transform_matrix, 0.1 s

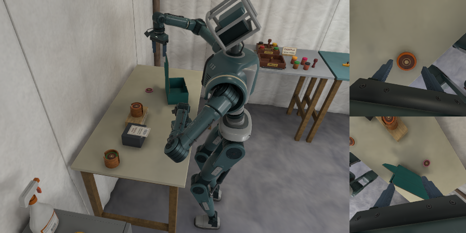R 460 -280 365, 0 1 -100, 87 -49 0, 72. L 245 114 43, 2 -2 -100, -89 -46 -1, 76. Base. Camera 121 1142 1011, 12 -78 -62, -98 -18 3
right matrix: 0.487 0.873 0.000 0.460 0.873 -0.487 0.005 -0.280 0.005 -0.002 -1.000 0.365; gripper: 0.072
left matrix: 0.457 -0.890 0.016 0.245 -0.889 -0.457 -0.019 0.114 0.024 -0.005 -1.000 0.043; gripper: 0.076
base: 0.000 0.000 0.000

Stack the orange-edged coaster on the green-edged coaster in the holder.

right matrix: 0.487 0.873 0.002 0.460 0.873 -0.487 0.006 -0.280 0.006 -0.001 -1.000 0.365
left matrix: 0.456 -0.890 0.016 0.248 -0.890 -0.457 -0.019 0.115 0.024 -0.005 -1.000 0.023
